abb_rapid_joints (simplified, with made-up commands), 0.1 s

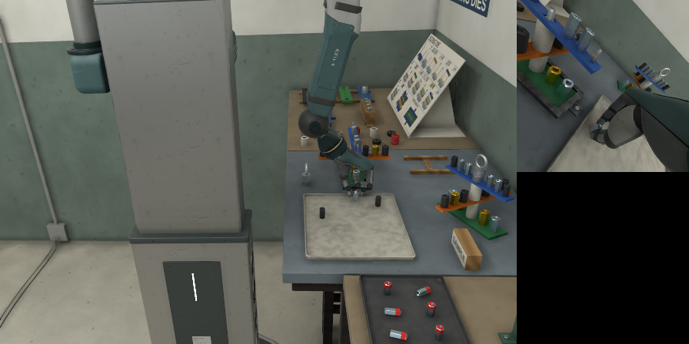R joints 88 79 115 -52 0, 88 -400 32, 0 0 -100, 3 -100 0, 2, tips 15 34 124, 16 59 126, 7 44 74. Torso joints 932. Base. Camera -1009 -222 662, 89 6 -46, 5 -100 -4
MoveAbsJ [88.2,79.1,115.4,-51.6,-0.1], v10, fine, tool0;
g_MoveTo 2.0;
Set_thumb [15.3,34.1,124.4];
Set_index [15.8,58.7,125.5];
Set_middle [6.5,43.5,73.7];
Set_torso [931.9];
Set_base [0.0,0.0,0.0];

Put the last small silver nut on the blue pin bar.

g_MoveTo 0.0;
Set_thumb [16.2,43.9,120.9];
Set_index [17.7,49.8,122.0];
Set_middle [6.5,43.5,70.7];
Set_base [-0.1,0.0,0.0];
